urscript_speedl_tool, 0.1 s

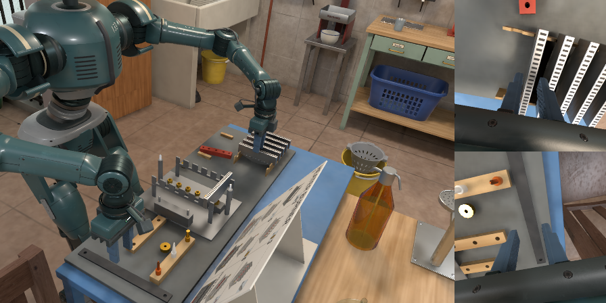R -167 664 571, 0 100 0, -46 0 -89, 34. L 172 681 1060, 0 100 0, 48 0 88, 22. Base. Camera 759, 6 56 83, 100 -10 0

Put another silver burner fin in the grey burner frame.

speedl(in_tool([0.000, 0.000, 0.000, 0.00, 0.00, 0.00]), a=5) # right
rq_move(177) # right
speedl(in_tool([0.002, 0.000, 0.065, 0.00, 0.00, 0.00]), a=5) # left
rq_move(203) # left
set_base([0.000, 0.000, 0.00])
